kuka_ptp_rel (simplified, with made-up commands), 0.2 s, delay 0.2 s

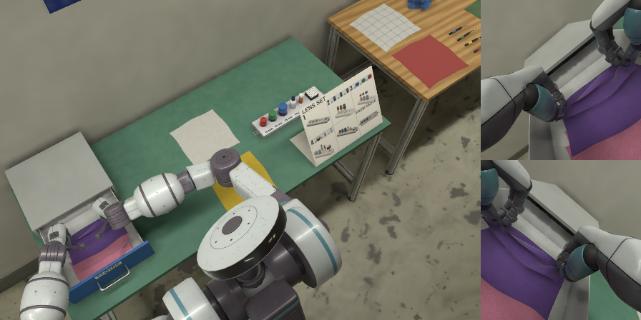R joints 94 3 -91 85 27 -76 79, 747 266 73, 13 0 -99, 98 17 13, 0, tips 21 50 153, 30 67 155, 6 66 154. L joints 65 71 -54 101 51 -41 30, 745 451 73, 14 1 -99, -98 14 -13, 0, tips 21 -51 152, 30 -69 155, 6 -67 153. Torso joints 474. Base. Camera -260 201 1742, 46 -27 -85, -57 -82 -5

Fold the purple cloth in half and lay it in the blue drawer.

R: PTP_REL {A1 0.18, A2 -0.13, A3 -0.77, A4 0.84, A5 0.30, A6 -0.93, A7 0.98}
R: SET_thumb({thumb_x -0.2, thumb_y 0.9, thumb_z -0.9})
R: SET_index({index_x 0.2, index_y -1.3, index_z -1.0})
L: PTP_REL {A1 -0.23, A2 0.89, A3 -0.61, A4 1.12, A5 -0.32, A6 -0.03, A7 0.90}
L: GRIP(0.5)
L: SET_thumb({thumb_x 0.2, thumb_y -2.0, thumb_z -0.8})
